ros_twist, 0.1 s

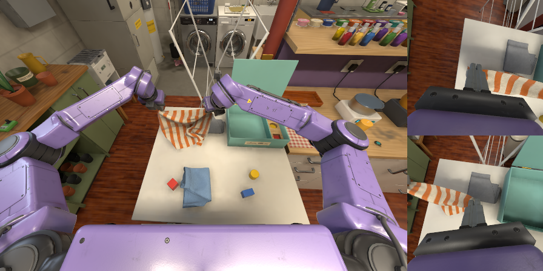R 555 -32 239, 54 17 -83, 31 -95 0, 2. L 605 206 201, 41 -2 -91, -6 -100 0, 2. Base. Head 0 55. Camera 122 1 654, 57 0 -82, 0 -100 0

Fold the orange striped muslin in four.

right_twist: {linear: {x: -0.009, y: -0.004, z: 0.072}, angular: {x: 0.04, y: -0.09, z: -0.04}}
right_gripper: {position: 0.001}
left_twist: {linear: {x: -0.046, y: 0.016, z: 0.118}, angular: {x: -0.02, y: -0.29, z: 0.01}}
left_gripper: {position: 0.001}
cmd_vel: {linear: {x: 0.000, y: 0.000}, angular: {z: 0.00}}
head: {pan: 0.00, tilt: 0.00}
